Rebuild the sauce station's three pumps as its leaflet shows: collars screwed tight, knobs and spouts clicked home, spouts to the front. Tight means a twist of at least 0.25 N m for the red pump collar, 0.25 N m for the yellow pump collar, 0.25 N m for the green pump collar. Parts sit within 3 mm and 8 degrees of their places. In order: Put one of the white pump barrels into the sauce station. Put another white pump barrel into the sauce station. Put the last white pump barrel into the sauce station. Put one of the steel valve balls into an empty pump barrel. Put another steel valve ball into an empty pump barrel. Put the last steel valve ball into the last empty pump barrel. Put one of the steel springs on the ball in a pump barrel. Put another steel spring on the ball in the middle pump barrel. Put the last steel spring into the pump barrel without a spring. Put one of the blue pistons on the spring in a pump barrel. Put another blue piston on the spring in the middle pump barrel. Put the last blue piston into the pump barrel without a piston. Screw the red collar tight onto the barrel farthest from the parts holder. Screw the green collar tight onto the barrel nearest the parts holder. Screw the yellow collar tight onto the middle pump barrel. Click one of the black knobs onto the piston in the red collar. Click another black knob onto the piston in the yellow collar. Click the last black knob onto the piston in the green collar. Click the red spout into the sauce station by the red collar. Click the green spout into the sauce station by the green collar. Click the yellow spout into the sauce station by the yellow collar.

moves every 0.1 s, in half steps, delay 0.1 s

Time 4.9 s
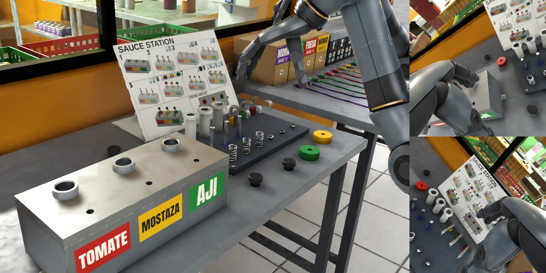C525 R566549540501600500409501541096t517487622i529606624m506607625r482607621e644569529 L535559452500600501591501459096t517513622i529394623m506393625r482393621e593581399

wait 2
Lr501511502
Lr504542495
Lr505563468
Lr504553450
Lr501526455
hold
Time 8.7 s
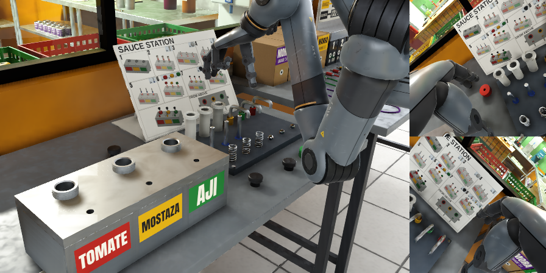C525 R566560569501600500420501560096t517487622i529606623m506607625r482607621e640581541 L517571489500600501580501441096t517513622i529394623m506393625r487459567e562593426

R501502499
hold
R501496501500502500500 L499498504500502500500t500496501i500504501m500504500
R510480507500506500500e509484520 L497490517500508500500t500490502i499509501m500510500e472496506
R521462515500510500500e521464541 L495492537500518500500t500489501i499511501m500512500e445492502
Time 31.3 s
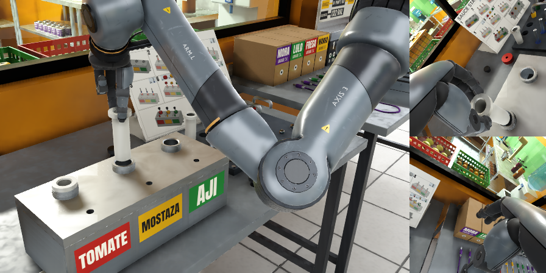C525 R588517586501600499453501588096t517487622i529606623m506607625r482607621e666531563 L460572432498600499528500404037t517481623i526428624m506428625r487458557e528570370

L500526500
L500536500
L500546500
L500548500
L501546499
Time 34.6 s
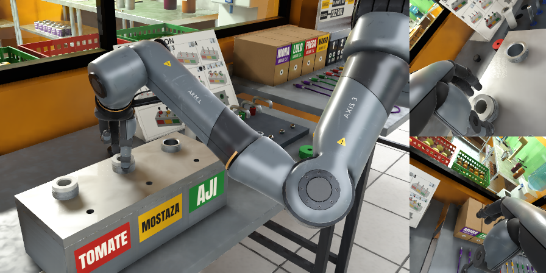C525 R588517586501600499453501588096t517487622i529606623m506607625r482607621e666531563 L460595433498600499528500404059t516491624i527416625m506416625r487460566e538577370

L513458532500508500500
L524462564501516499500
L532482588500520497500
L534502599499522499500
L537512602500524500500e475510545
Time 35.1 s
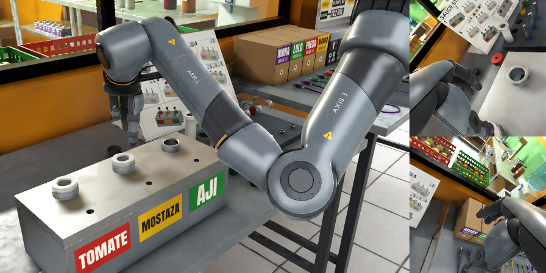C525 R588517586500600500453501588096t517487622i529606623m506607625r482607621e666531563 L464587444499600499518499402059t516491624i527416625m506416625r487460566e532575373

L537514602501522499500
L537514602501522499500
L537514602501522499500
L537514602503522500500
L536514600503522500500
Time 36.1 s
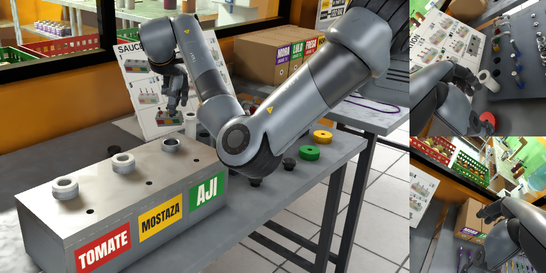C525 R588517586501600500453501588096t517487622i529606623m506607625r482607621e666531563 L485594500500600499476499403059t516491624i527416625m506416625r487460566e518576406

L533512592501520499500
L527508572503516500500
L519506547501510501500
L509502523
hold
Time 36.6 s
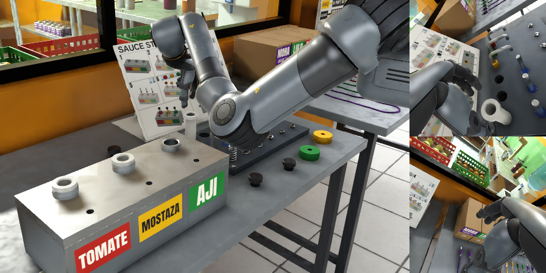C525 R588517586501600499453501588096t517487622i529606623m506607625r482607621e666531563 L493597521500600499460499408059t516491624i527416625m506416625r487460566e516572423

hold
hold
L500514500501502499500
L500528500
L500540500
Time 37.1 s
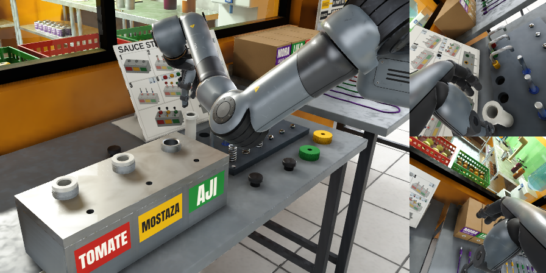C525 R588517586500600499453501588096t517487622i529606623m506607625r482607621e666531563 L493598522500600500459500409059t516491624i527416625m506416625r487460566e516572423

L500544500
L501538499
L501526499
L500514500
hold
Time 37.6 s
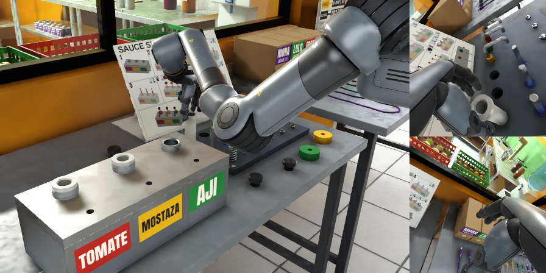C525 R588517586501600499453501588096t517487622i529606623m506607625r482607621e666531563 L493608522500600500459500409059t516491624i527416625m506416625r487460566e518574423

hold
hold
Lt500495500i499505500m500505499
hold
Lt500495500i500505500m500505500
Lt500496500i500505500m500505500
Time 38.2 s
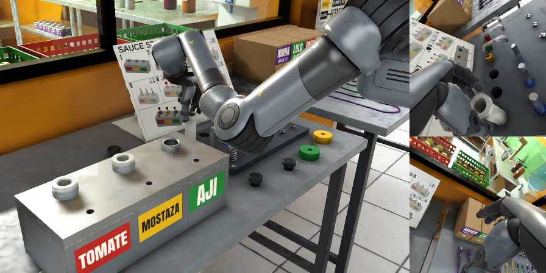C525 R588517586500600499453501588096t517487622i529606623m506607625r482607621e666531563 L493609522500600500459500409051t516487624i527421625m506420624r487460566e519574423

Lt500496500i500505500m500505500
Lt500496500i500505500m500505500
Lt500496500i500505500m500505500
Lt500496500i500505500m500505500
Lt501500500i500501500m500501500
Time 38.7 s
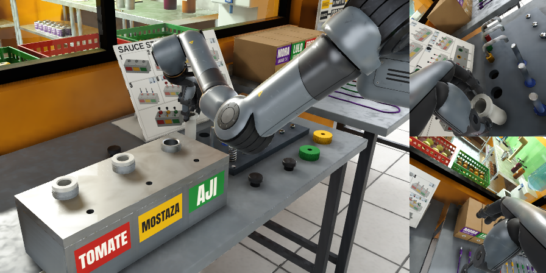C525 R588517586500600499453501588096t517487622i529606623m506607625r482607621e666531563 L493609522500600500459500409040t516483624i526427625m506427625r487460566e518574423

Lt501494499i500502499m500502499
Lt501487498i500504499m500504498r500500497
Lt501483497i499507499m500507498
L500490500r500500497
L500470500t501484497i499509498m500508498r500500497
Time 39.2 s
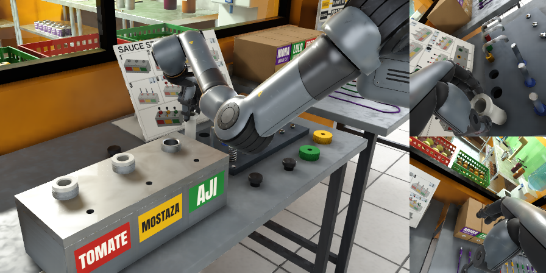C525 R588517586501600499453501588096t517487622i529606623m506607625r482607621e666531563 L493609522500600500459500409038t517481623i526427625m506427624r487460564e518574423

L497446492500498500500r500500497
L490426476500494500500
L481418456500490500500r500500497
L474426438500488500500
L470434425500488500500
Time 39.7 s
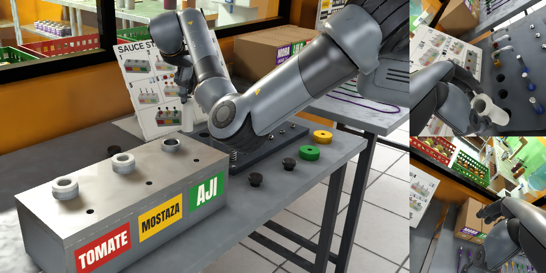C525 R588517586500600499453501588096t517487622i529606623m506607625r482607621e666531563 L490592516500600501464500407037t517481623i526428624m506428624r487460560e515572419

L468438418499486499500r500499498
L468440418499486499500e494496455
L470442417499488499500e497496455
L474444412499488499500t500484497r500499499e497494452
L478450408499486499500e501494448
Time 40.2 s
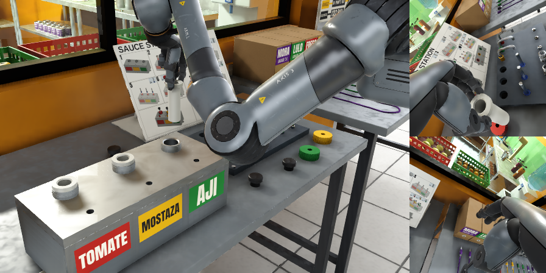C525 R588517586500600499453501588096t517487622i529606623m506607625r482607621e666531563 L482575494500600501476501403037t517481623i526428624m506428624r487459557e513571406

L485458404497486500500e508498443
L494468398497488500500e512492425
L504480397499488499500e519488409
L512490400499488499500
L517496415499490499500e538500431
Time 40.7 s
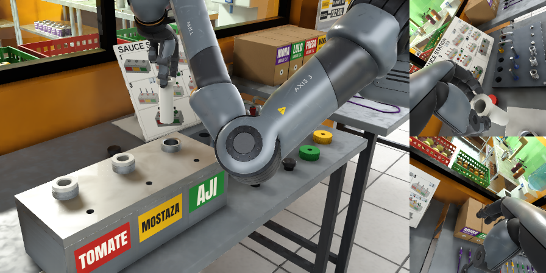C525 R588517586500600499453501588096t517487622i529606623m506607625r482607621e666531563 L480566467500600500488500401037t516481623i526428624m506428624r487458557e516569387

L512500439499492499500e529490439
L507500465e515484453
L503500486
hold
Lt502484497r500499500
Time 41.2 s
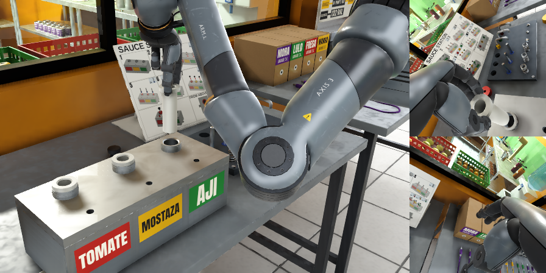C525 R588517586500600499453501588096t517487622i529606623m506607625r482607621e666531563 L482566456500600500493500400037t516481623i526428624m506428624r487458557e523568374

hold
hold
hold
L501500499
hold
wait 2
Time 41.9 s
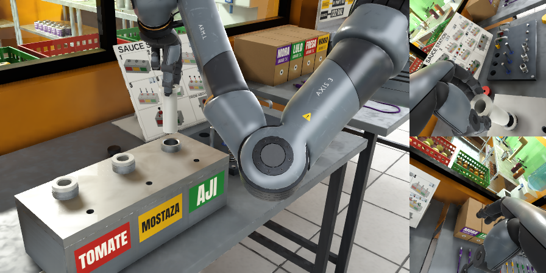C525 R588517586501600499453501588096t517487622i529606623m506607625r482607621e666531563 L482566455500600500493500400037t516481623i526428624m506428624r486457557e523567374

L503516500501500501500
L504530501
L503532500501500501500
L503528500
L501526499
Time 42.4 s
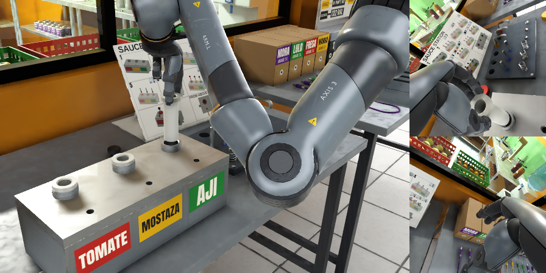C525 R588517586501600499453501588096t517487622i529606623m506607625r482607621e666531563 L483572456499600501493501400037t516481623i526428624m506428624r486457557e526569373

L500526500
L500536500
L500548500
L500548500
L500544500
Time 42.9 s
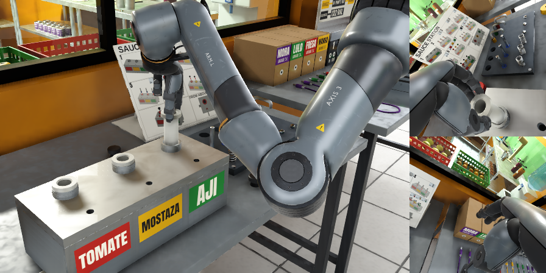C525 R588517586501600499453501588096t517487622i529606623m506607625r482607621e666531563 L483582456499600501493501400037t516481623i526428624m506428624r486457557e530572371

L500536500
L501532499
L501530499
L500530500
L500530500
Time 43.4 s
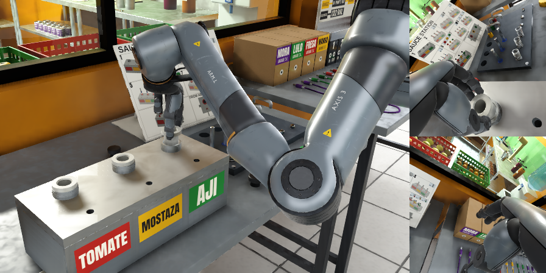C525 R588517586501600499453501588096t517487622i529606623m506607625r482607621e666531563 L483591456499600501493501400037t516481623i526428624m506428624r486457557e534574370

L500526500
L500514500
Lt503484497i499508499m500508498
hold
hold
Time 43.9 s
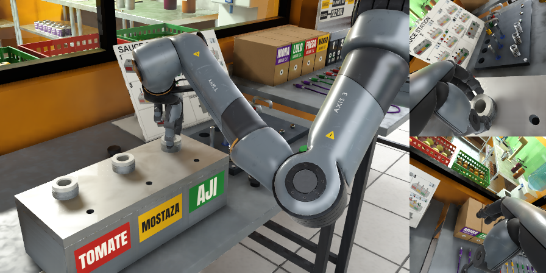C525 R588517586501600499453501588096t517487622i529606623m506607625r482607621e666531563 L483596456499600501493501400037t517481623i526428624m506428624r486457557e536575370

Lt501492499i500504499m500504499
Lt499500500i500500499m500499500
L500498500t499501500i500499500
Lt499501500i500498500m500498500
Lt500502500i500498500m500498500
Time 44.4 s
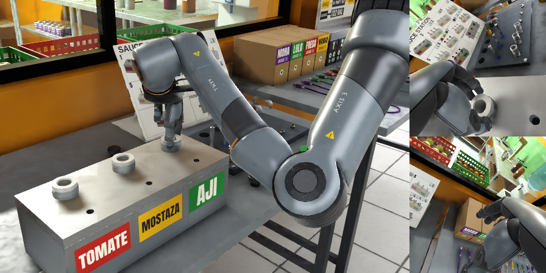C525 R588517586501600499453501588096t517487622i529606623m506607625r482607621e666531563 L483596456499600501493501400041t517483624i526426624m506426625r486457557e536575370

Lt500502500i500497500m500497500
Lt500508500i501492500m500491500r500501504
Li501491500m500490500r500501505
Lr500501505
Lm500497500r500501505
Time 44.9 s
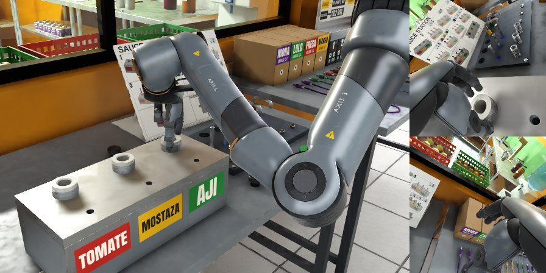C525 R588517586500600499453501588096t517487622i529606623m506607625r482607621e666531563 L483596456499600501493501400054t517489624i527419625m506418625r487458560e536575370

Lr500501504
Lr500501504
hold
L500498500
L500488500
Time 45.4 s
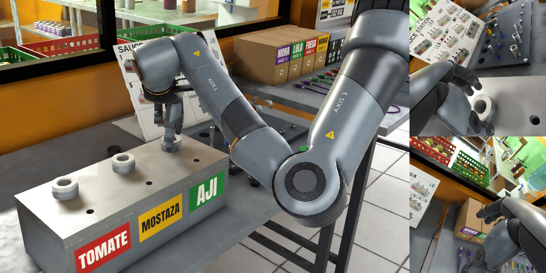C525 R588517586500600499453501588096t517487622i529606623m506607625r482607621e666531563 L483596456499600501493501400060t516492624i527416624m506415625r487459566e536575370

L500470500
L500458500
L501456501
L501468499
L500484500
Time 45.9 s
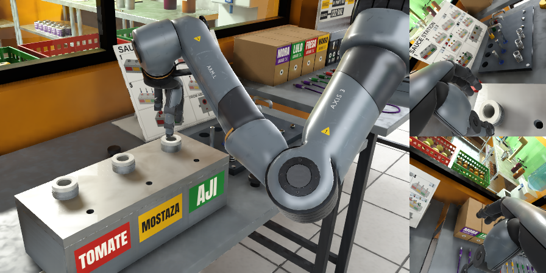C525 R588517586500600499453501588096t517487622i529606623m506607625r482607621e666531563 L483587456499600501493501400060t516492624i527416624m506415625r487459566e533573370

L500496500
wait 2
Li500498501m500501500
Lt500505500i500493501m500510498
Lt500512500i501487501m500529482
Lt500518499i501486500m500536464
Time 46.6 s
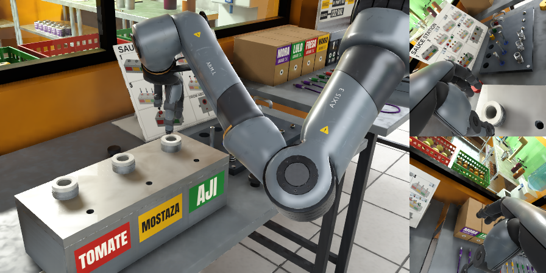C525 R588517586500600499453501588096t517487622i529606623m506607625r482607621e666531563 L483586456499600501493501400061t516494624i527411625m506421623r487459566e532573370

Lt500517498i501487498m500529460
Lt501510498i501492498m500513471
hold
Lm500502493
Lt500501500m500500495
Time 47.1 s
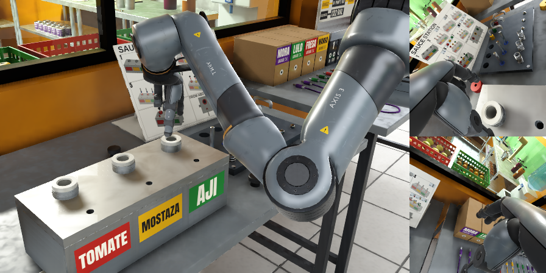C525 R588517586500600499453501588096t517487622i529606623m506607625r482607621e666531563 L483586456499600501493501400070t517512622i529396624m506456579r487459566e532573370

Lm500500497
hold
hold
L510490513t500495501i500505501
L520482528t500489502i499511501
L536490552t500489502i499512501e489510526
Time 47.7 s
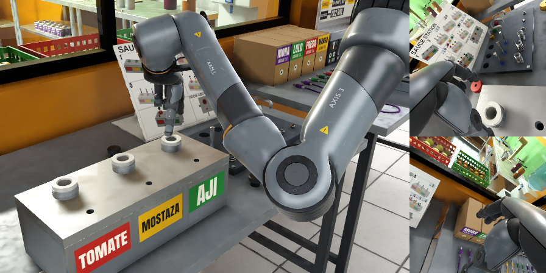C525 R588517586501600500453501588096t517487622i529606623m506607625r482607621e666531563 L484585457499600501493501400070t517512622i529396624m506456575r487459566e532573370

L551504573t500488499i499509499
L558516583t500489494i499509494
L560522585t500489490i499511488
L560524585t500488486i499512485
L560524585t500489489i499510489
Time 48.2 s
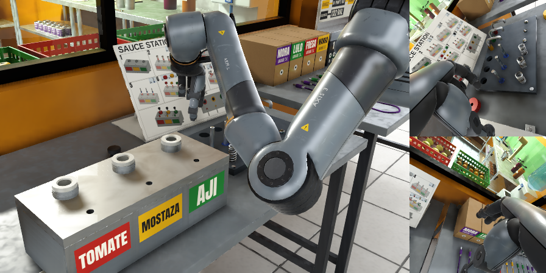C525 R588517586501600500453501588096t517487622i529606623m506607625r482607621e666531563 L497587475499600500493500400040t517493619i527416620m506456575r487459566e529576379

L558526583t500489493i499510495e499522555
L561526583500498500500t500490497i499509498e503524559
L565526582t500498499i500502499m500500499e505522561
L565526579t500496499i500504498m500500497r500500498
L568526576t500499500i500501500m500501500r500501500
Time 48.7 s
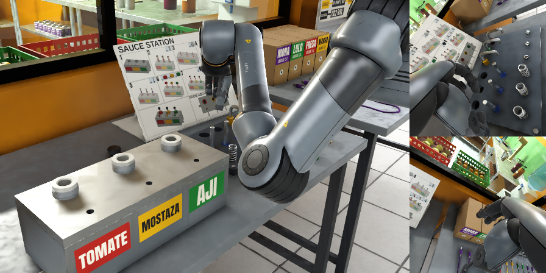C525 R588517586501600500453501588096t517487622i529606623m506607625r482607621e666531563 L514593498499600500494500400018t517478607i526430609m506456575r487459566e528581394

L570526575t500498500m500500501
L571526573t500501500r500500501
L572526572t500497499i499505499m500500498r500500499
L575528569t500499500i500501500m500500499r500500501
L578528566501500499500t500496499i500504499m500500498r500500499
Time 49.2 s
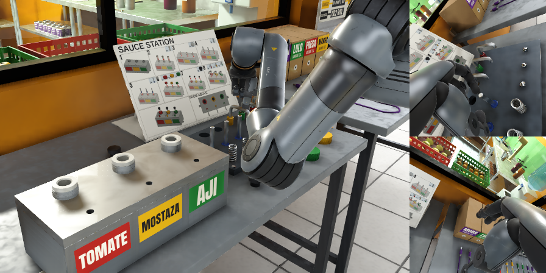C525 R588517586501600500453501588096t517487622i529606623m506607625r482607621e666531563 L533601518499600500494500400016t517477607i526432608m506456575r487460566e531585411

L580528565t500500501i500498501m500500501r500500501
L581526563i500498501e506492557
L582526562e480474557
L581528560t500501500m500500501e475468562
L578528558e502478564
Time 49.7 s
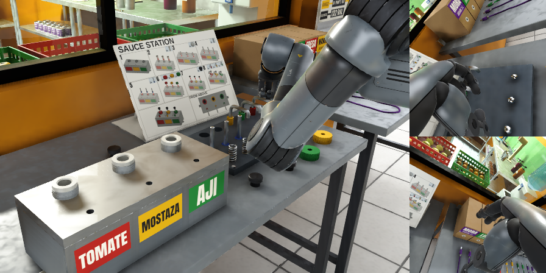C525 R588517586501600500453501588096t517487622i529606623m506607625r482607621e666530563 L555608536499600500493500400014t517475608i526432609m506456574r487460567e533583428

L572526555
L560518542
L540512528
L517506514
hold
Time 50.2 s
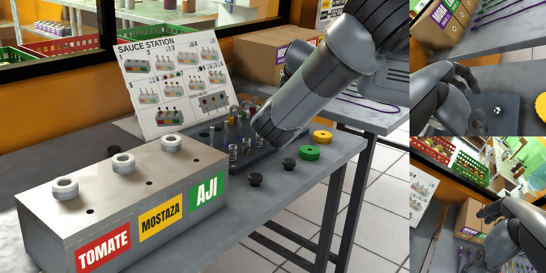C525 R588517586500600499453501588096t517487622i529606623m506607625r482607621e666531563 L572614549499600500493500400015t517475608i526432609m506456575r487460567e538580442

hold
hold
L501514499
L501528499
L500544497499500499500
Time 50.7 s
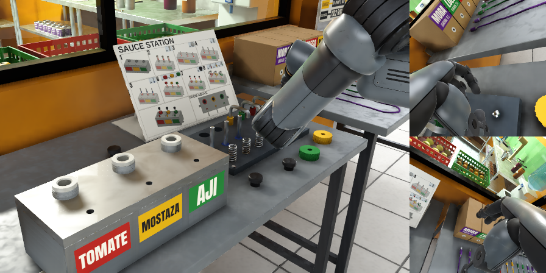C525 R588517586500600499453501588096t517487622i529606623m506607625r482607621e666531563 L573615549500600500493500400015t517475608i526432609m506456575r487460567e539580442

L497552497
L499554499
L500548497
L501538499
L500526500
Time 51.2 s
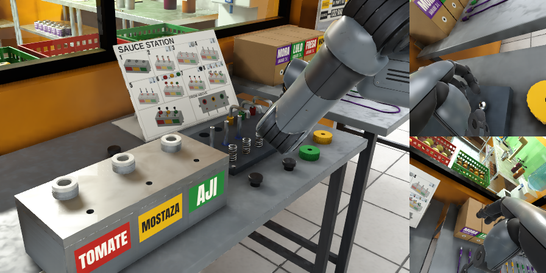C525 R588517586501600499453501588096t517487622i529606623m506607625r482607621e666531563 L573628549500600499493499400015t517475608i526432609m506456575r487460567e541582440

L500514500
hold
hold
L499502499t500495500
R500500500 L500500500
hold
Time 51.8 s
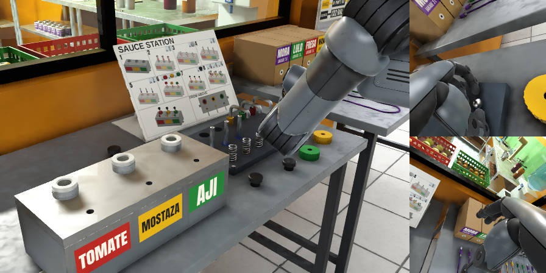C525 R588517586500600499453501588096t517487622i529606623m506607625r482607621e666531563 L573631549500600500493500400013t517473607i526432609m506456575r487460567e542583439

hold
Lt500503500i500501500
L500500500t500502500m500500498r500500499
Li500502500m500500497r500500498
Lr500500497
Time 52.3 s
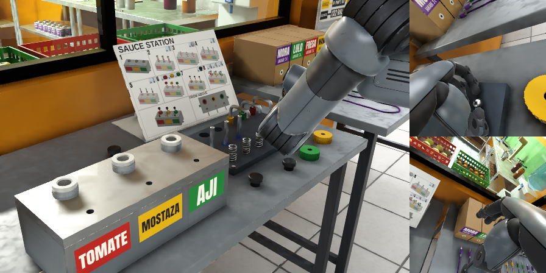C525 R588517586500600499453501588096t517487622i529606623m506607625r482607621e666531563 L573631549500600500493500400012t517473607i526433609m506456574r487460566e542583440

Lt500499500m500500498
Li500501500r500499498
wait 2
Lt500499500
hold
Li500501500
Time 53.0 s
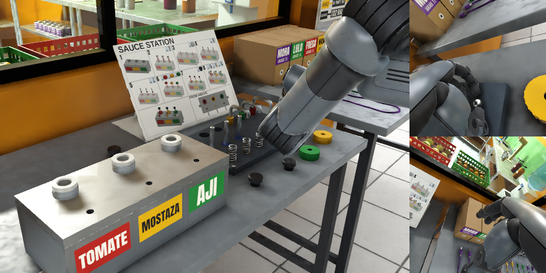C525 R588517586500600499453501588096t517487622i529606623m506607625r482607621e666531563 L573631549500600500493500400010t517472607i526435608m506456571r487459563e542583440

hold
hold
L500498500t500499500
hold
Lm500500499
Li500501500
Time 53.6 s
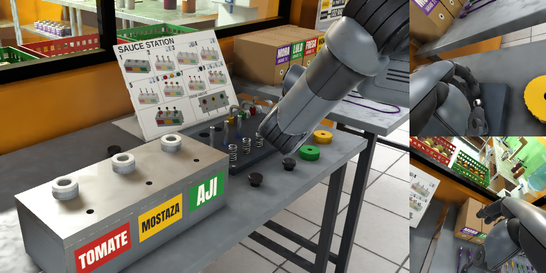C525 R588517586500600499453501588096t517487622i529606623m506607625r482607621e666531563 L573631549500600500493500400009t517471607i526436608m506456571r487459563e542583440

hold
hold
Lt500499500
hold
hold
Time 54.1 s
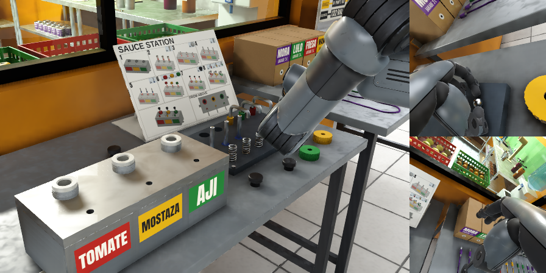C525 R588517586500600499453501588096t517487622i529606623m506607625r482607621e666531563 L573631549500600500493500400008t517471607i525437608m506456571r487459563e542583440

hold
hold
hold
hold
hold
